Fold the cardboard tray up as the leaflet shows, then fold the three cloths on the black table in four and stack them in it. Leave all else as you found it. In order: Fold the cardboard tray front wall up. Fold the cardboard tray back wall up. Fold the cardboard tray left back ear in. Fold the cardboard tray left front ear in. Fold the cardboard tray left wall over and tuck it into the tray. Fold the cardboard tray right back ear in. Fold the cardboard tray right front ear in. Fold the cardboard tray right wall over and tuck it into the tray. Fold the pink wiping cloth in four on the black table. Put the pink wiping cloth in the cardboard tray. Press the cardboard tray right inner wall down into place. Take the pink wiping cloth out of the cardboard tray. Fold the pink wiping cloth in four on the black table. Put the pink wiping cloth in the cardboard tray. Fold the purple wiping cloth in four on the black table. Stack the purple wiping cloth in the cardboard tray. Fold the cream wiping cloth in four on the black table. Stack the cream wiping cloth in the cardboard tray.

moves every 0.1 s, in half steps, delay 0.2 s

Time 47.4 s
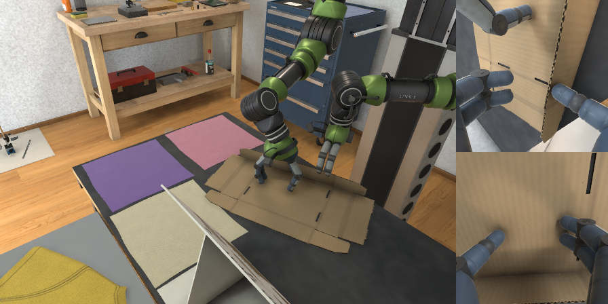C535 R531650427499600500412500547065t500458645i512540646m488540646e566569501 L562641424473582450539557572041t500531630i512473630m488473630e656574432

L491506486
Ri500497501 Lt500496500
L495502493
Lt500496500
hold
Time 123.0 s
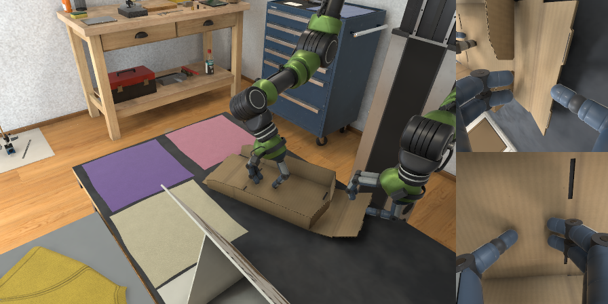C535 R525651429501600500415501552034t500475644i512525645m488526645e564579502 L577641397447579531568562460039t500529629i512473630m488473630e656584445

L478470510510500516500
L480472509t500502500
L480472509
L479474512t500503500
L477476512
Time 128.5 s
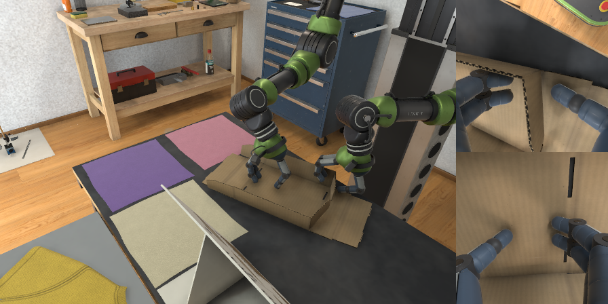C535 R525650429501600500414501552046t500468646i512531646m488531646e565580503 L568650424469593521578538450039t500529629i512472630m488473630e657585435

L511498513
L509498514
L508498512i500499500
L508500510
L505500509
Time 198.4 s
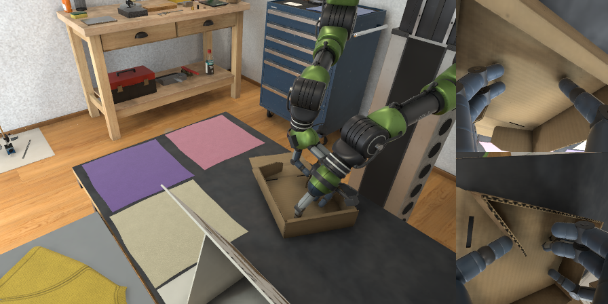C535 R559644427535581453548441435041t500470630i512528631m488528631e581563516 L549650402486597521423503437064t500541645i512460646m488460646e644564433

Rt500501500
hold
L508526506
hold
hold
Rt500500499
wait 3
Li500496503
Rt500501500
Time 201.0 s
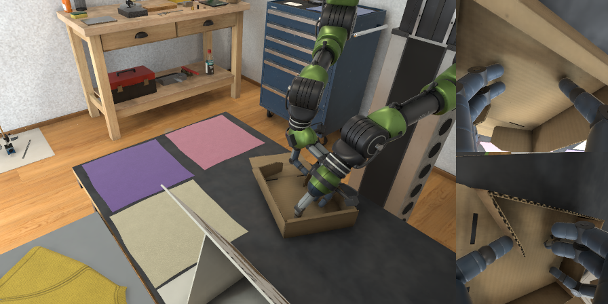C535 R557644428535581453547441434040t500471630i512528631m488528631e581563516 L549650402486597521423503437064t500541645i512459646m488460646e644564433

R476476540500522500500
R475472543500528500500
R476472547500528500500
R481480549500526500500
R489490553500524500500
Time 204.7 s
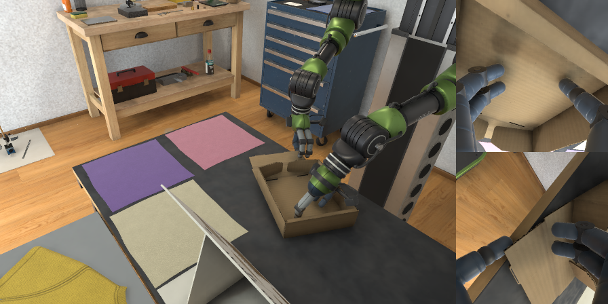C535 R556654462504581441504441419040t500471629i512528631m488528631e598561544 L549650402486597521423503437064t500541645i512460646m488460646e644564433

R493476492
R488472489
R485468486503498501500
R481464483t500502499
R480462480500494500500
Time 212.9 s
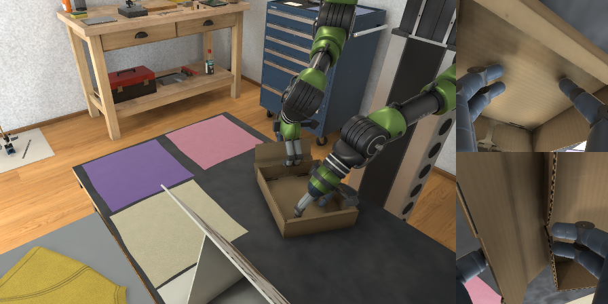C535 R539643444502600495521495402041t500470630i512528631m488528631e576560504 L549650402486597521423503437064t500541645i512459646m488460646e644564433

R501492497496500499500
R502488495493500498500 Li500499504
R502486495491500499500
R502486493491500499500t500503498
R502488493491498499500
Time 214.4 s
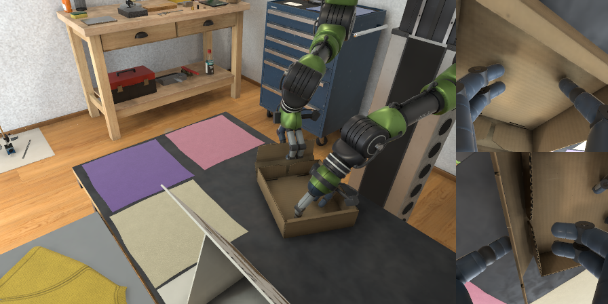C535 R540637441505597476521476405040t500471629i512528631m488528631e579562512 L549650402486597521423503437064t500541645i512460647m488460646e644564433

R500488489489500498500t500501499
R501490491489500498500
R503490490489500498500
R503492490489500498500
R500490489489500498500
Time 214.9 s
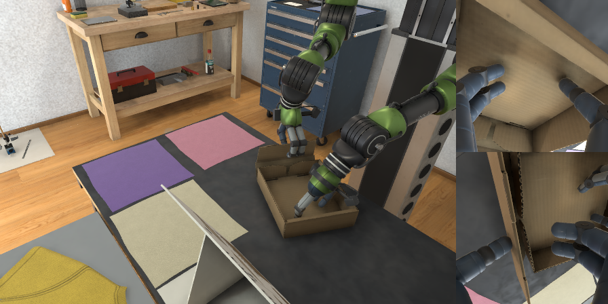C535 R541634439507594468521467408041t500471629i512528631m488528631e580562515 L549650402486597521423503437064t500541645i512460647m488460646e644564433

R500490489489500498500 Li500498502
R502490489489500498500
R502492489489500498500
R502492489490500497500
R503492490490500497500t500502500 Li500498503
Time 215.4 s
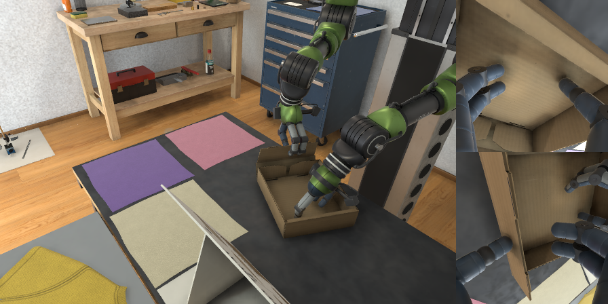C535 R541632437508591460520459411040t500471629i512528631m488528631e581563517 L549650402486597521423503437064t500541645i512460646m488460646e644564433

R502492489490500497500
R502492489489500498500
R502494487489500498500
R502494489490500497500
R504494486490500497500
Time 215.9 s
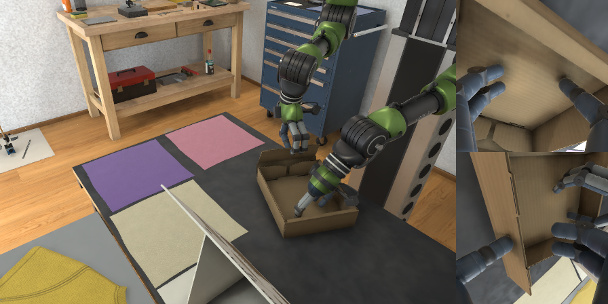C535 R542630434510588453519452414040t500471629i512528631m488528631e582563519 L549650402486597521423503437064t500541645i512460646m488460646e644564433

R504494486491500499500
R504496486491500499500
R504496486493500498500
R502496487495500498500t500501500 Li500498504
R502496487496500499500
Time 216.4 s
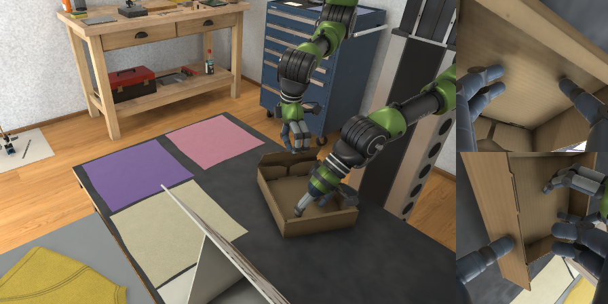C535 R542629431511584447518446418040t500471629i512528631m488528631e582563520 L549650402486597521423503437064t500541645i512460646m488460646e644564433

R502498487496500499500
R503498484496500499500
R503500484496500499500 Li500498503
R503500484496500499500
R502500489t500500499
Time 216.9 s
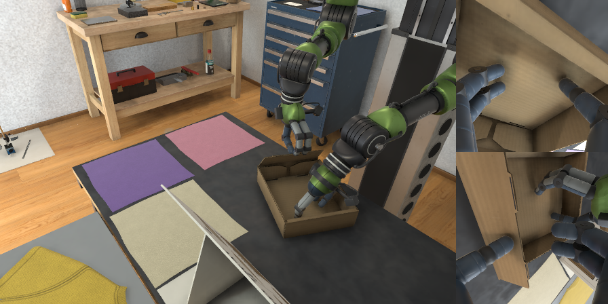C535 R543628429512582444518443420040t500471629i512528631m488528631e582563520 L549650402486597521423503437064t500541645i512460647m488460646e644564433

hold
R501500496
Rt500500501
Rt500500501
hold
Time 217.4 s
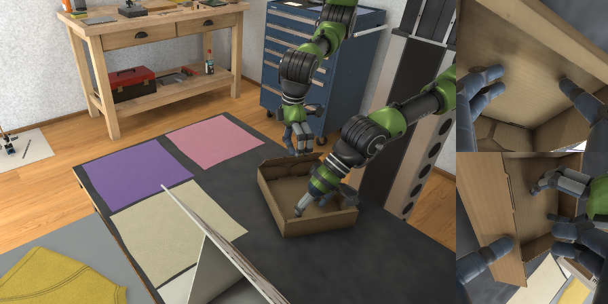C535 R543628427512581443518442421040t500471629i512528631m488528631e582563519 L549650402486597521423503437064t500541645i512460647m488460646e644564433

hold
R499502498
R501504496499500498500
R499508492
R500512487
R502516487
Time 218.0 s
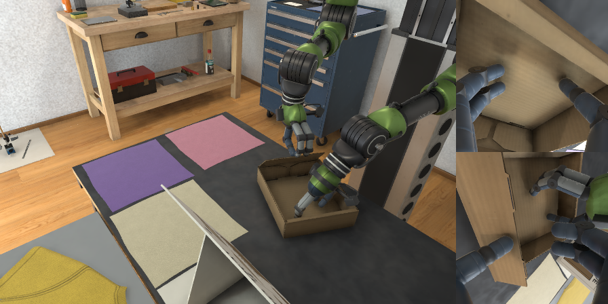C535 R543628427512581443518442421040t500471629i512528631m488528631e582563519 L549650402486597521423503437064t500541645i512460647m488460646e644564433

R502518487
R502520487503500501500
R502522489507500502500t500499501
R502522489509500501500t500498501
R501524491511500500500
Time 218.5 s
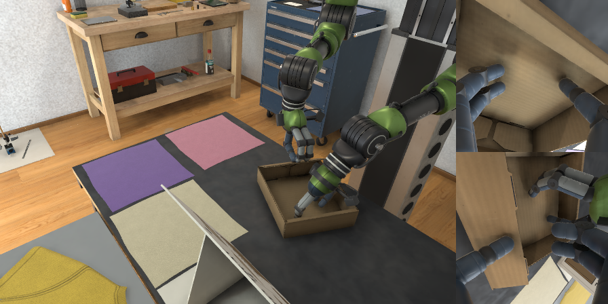C535 R544631424513581443517442421039t500472629i512528631m488528631e580563517 L549650402486597521423503436064t500541645i512460647m488460646e644564433

R502524493511500502500 Li500497502
R501526496511500502500t500497501
R501524496511500502500
R499522498509500501500t500496501
R500518500507500502500 Li500498503
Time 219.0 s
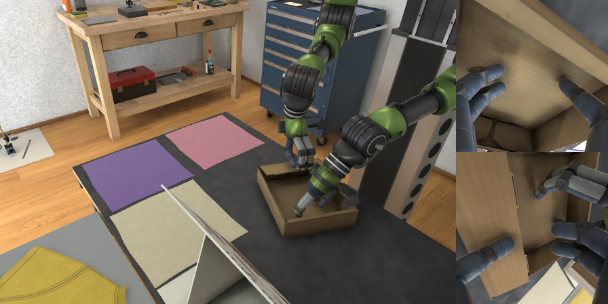C535 R544636423511586449518448416038t500473629i512528631m488528631e579562511 L549650402486597521423503436064t500541645i512460646m488460646e644564433

R499514503t500496502
hold
Rt500496502
hold
Rt500497501
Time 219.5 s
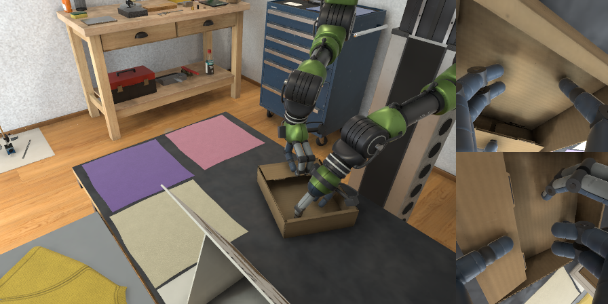C535 R544639423510588454519453414040t500471630i512528631m488528631e578561509 L549650402486597521423503436064t500541645i512459646m488460646e644564433

hold
hold
Rt500498500
hold
Li500498504
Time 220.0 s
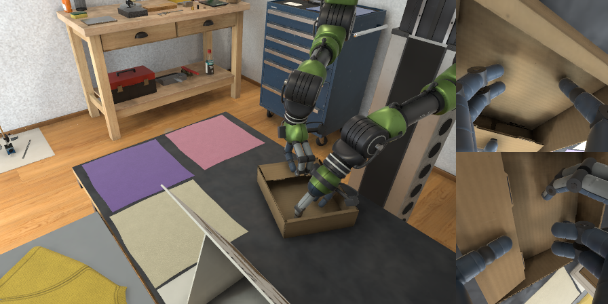C535 R544639423510588454519453414041t500470630i512528631m488528631e578561509 L549650402486597521423503436064t500541645i512459646m488460646e644564433

hold
Rt500499501
hold
Li500498503
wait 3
Rt500499501
hold
hold
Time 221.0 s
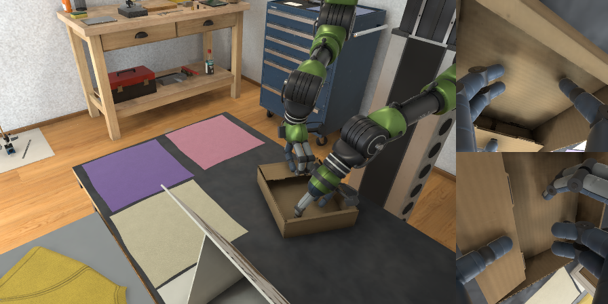C535 R544639423510588454519453414041t500470630i512528631m488528631e578561509 L549650402486597521423503436064t500541645i512460647m488460646e644564433

hold
hold
Rt500499500
hold
hold
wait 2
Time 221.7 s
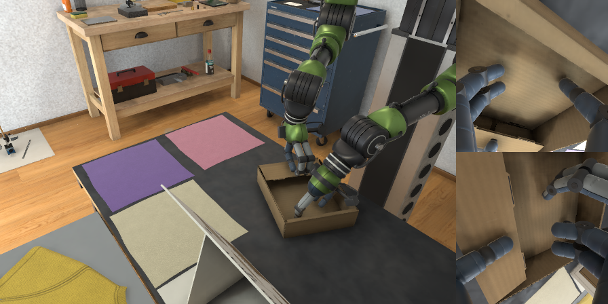C535 R544639423510588454519453414040t500471629i512528631m488528631e578561509 L549650402486597521423503436064t500541645i512460647m488460646e644564433

R499488503497500499500
R499476504493500498500
R497466510490500497500
R496466514489500498500
R495466523489500498500t500499501
R494468530490500497500
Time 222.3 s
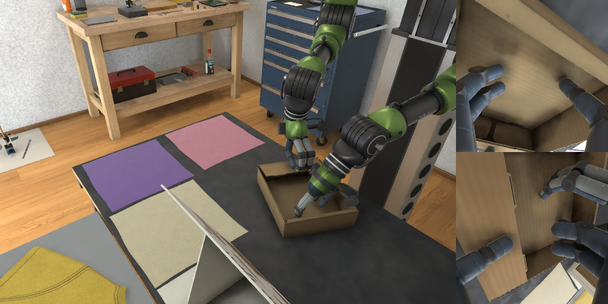C535 R544636423511587451518450415040t500471629i512528631m488528631e578562511 L549650402486597521423503436064t500541645i512460647m488460646e644564433

R493472539490500497500
R490478544491500499500 Li500498502
R488486551493500498500
R489492553493500498500i500501500m500501500
R487496553 L508524506
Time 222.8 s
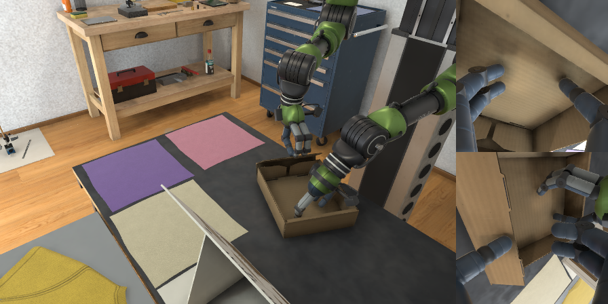C535 R542629430512583445517444419042t500470630i512528631m488528631e582563520 L549650402486597521423503437064t500541645i512460647m488460646e644564433

R488500555496500499500t500500499 Li500498503
R488502555496500499500m500501500
R488506555i500501500m500501500
R489510553t500499500
R490512548498502501500i500501500m500501500
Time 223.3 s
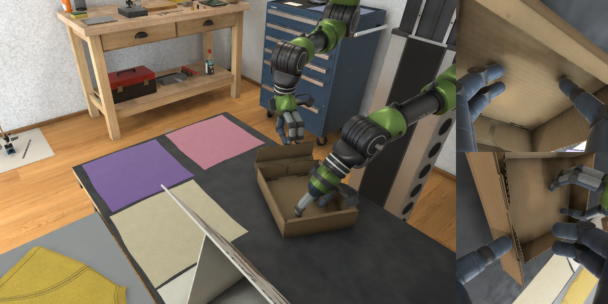C535 R540628442513580442517440422042t500470630i512529631m488529631e587564529 L549650402486597521423503436064t500541645i512460646m488460646e644564433

R491514541t500499500
R493516534497500499500
R495518523
R496522514
R499526509 Li500498504
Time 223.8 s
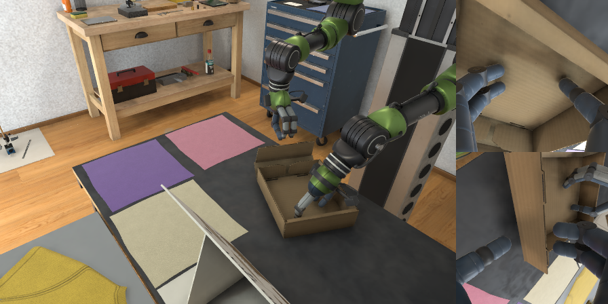C535 R538630452513579440516439423044t500469629i512530631m488530631e592563533 L549650402486597521423503437064t500541645i512460646m488460646e644564434

R498530505
R499534504
R499534503
R498524501 Li500497503
hold
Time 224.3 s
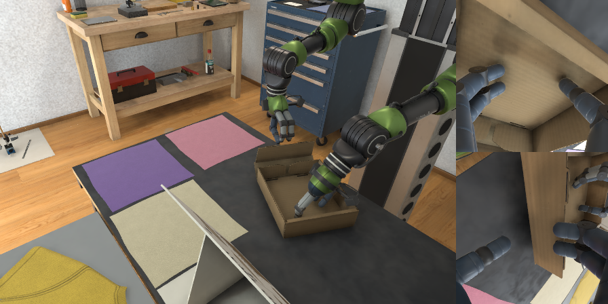C535 R537636454514579440516438423044t500469629i512530631m488530631e592563533 L549650402486597521423503437064t500541645i512460647m488460646e644564434

R499504498
hold
hold
R501500491501500502500
R502498482
R504496475
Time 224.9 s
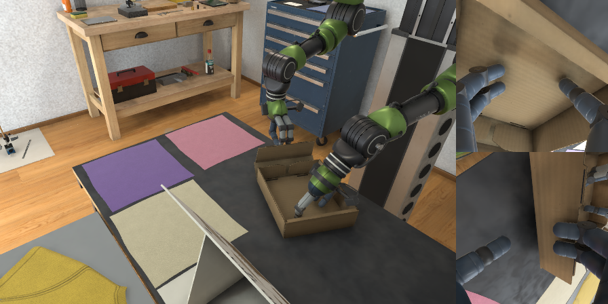C535 R537639455514579440516438423044t500469629i512530631m488530631e592563533 L549650402486597521423503437064t500541645i512460647m488460646e644564433

R505494473 Li500496502
R505494473
R507494472i500501500
R506494470503500501500 Li500496503
R508496468504500501500
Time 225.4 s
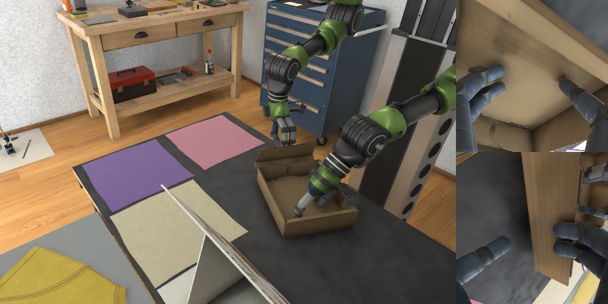C535 R538638450513579440517439423044t500469629i512530631m488530631e590563532 L549650402486597521423503437064t500541645i512460646m488460646e644564433

R506498464504500501500
R507502466506500500500
R507504466507500502500
R507506466507500502500
R507510466507500502500i500501500
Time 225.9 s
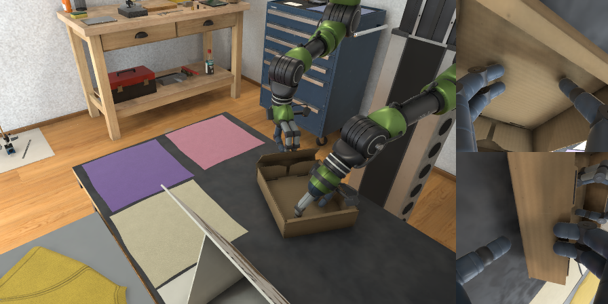C535 R540637444512581442517441421044t500469629i512530631m488530631e587564528 L549650402486597521423503437064t500541645i512460646m488460646e644564433

R508512468509500501500
R506514470509500501500
R505516473510500503500m500501500
R505518477509500501500
R503518480510500503500
